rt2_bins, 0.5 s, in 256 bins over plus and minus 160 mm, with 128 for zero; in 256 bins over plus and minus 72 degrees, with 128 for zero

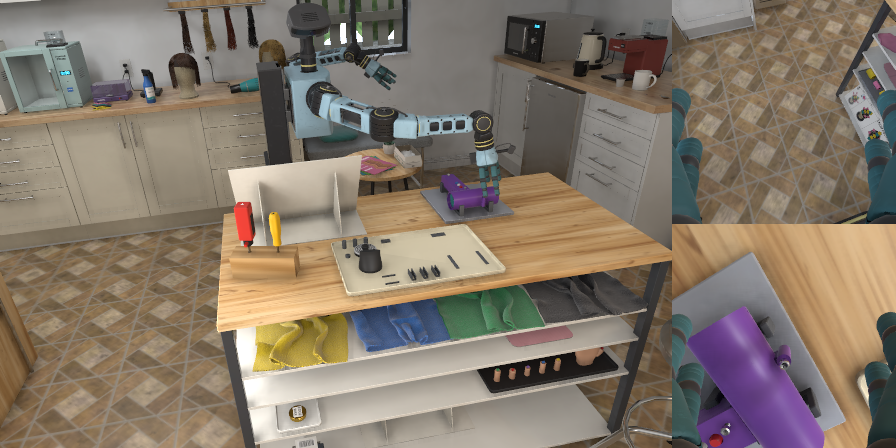R 567 -563 120, 21 -13 -97, -49 -87 1, 112, tips 18 -65 131, 19 66 131, -19 65 131, -19 -66 131. L 463 276 315, 75 -25 -61, -32 -95 0, 112, tips 19 66 131, 19 -66 131, -19 -66 131, -19 66 131. Base. Camera -185 -1964 793, 13 88 -46, 98 -18 -6

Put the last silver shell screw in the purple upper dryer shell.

0 105 184 131 137 136 78 94 128 143 128 128 115 128 128 114 128 128 142 128 128 128 128 128 128 128 0 128 128 128 128 128 128 128 128 128 128 128 128 128 128 128
